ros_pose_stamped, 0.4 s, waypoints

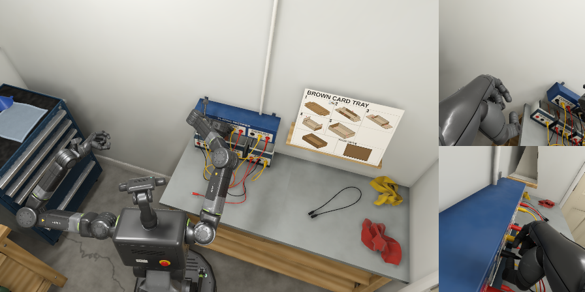R 638 -278 237, 38 -25 -89, -29 -95 14, 10, tips 17 30 107, 17 66 108, 6 44 73, -10 40 65, -22 40 58. L 427 259 371, 30 -85 -42, -94 -34 0, 10, tips 17 -29 106, 18 -65 108, 6 -43 74, -10 -40 66, -21 -39 60. Base. Camera -468 -335 1602, 59 5 -81, 7 -100 -1
right_pose: {position: {x: 0.6384, y: -0.2777, z: 0.2371}, orientation: {x: 0.964, y: -0.128, z: 0.208, w: 0.102}}
right_gripper: {position: 0.0099}
right_thumb: {thumb_x: 0.0172, thumb_y: 0.0298, thumb_z: 0.1068}
right_index: {index_x: 0.0173, index_y: 0.0658, index_z: 0.1083}
right_middle: {middle_x: 0.0064, middle_y: 0.0437, middle_z: 0.0731}
right_ring: {ring_x: -0.0100, ring_y: 0.0402, ring_z: 0.0651}
right_little: {little_x: -0.0219, little_y: 0.0400, little_z: 0.0580}
left_pose: {position: {x: 0.4269, y: 0.2594, z: 0.3715}, orientation: {x: 0.689, y: -0.486, z: 0.439, w: 0.310}}
left_gripper: {position: 0.0095}
left_thumb: {thumb_x: 0.0173, thumb_y: -0.0294, thumb_z: 0.1062}
left_index: {index_x: 0.0175, index_y: -0.0648, index_z: 0.1077}
left_middle: {middle_x: 0.0058, middle_y: -0.0431, middle_z: 0.0743}
left_ring: {ring_x: -0.0096, ring_y: -0.0402, ring_z: 0.0662}
left_little: {little_x: -0.0210, little_y: -0.0390, little_z: 0.0595}
base: {forward: 0.0000, left: 0.0000, turn_left: 0.000}

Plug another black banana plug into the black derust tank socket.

right_pose: {position: {x: 0.5186, y: -0.2470, z: 0.2678}, orientation: {x: 0.965, y: -0.126, z: 0.208, w: 0.099}}
right_gripper: {position: 0.0093}
right_thumb: {thumb_x: 0.0172, thumb_y: 0.0298, thumb_z: 0.1067}
right_index: {index_x: 0.0173, index_y: 0.0645, index_z: 0.1082}
right_middle: {middle_x: 0.0064, middle_y: 0.0436, middle_z: 0.0746}
right_ring: {ring_x: -0.0101, ring_y: 0.0403, ring_z: 0.0653}
right_little: {little_x: -0.0217, little_y: 0.0389, little_z: 0.0593}
left_pose: {position: {x: 0.4264, y: 0.2600, z: 0.3717}, orientation: {x: 0.689, y: -0.486, z: 0.439, w: 0.310}}
left_thumb: {thumb_x: 0.0176, thumb_y: -0.0291, thumb_z: 0.1061}
left_index: {index_x: 0.0171, index_y: -0.0650, index_z: 0.1076}
left_middle: {middle_x: 0.0057, middle_y: -0.0432, middle_z: 0.0746}
left_little: {little_x: -0.0207, little_y: -0.0389, little_z: 0.0595}
base: {forward: 0.0002, left: 0.0000, turn_left: 0.001}
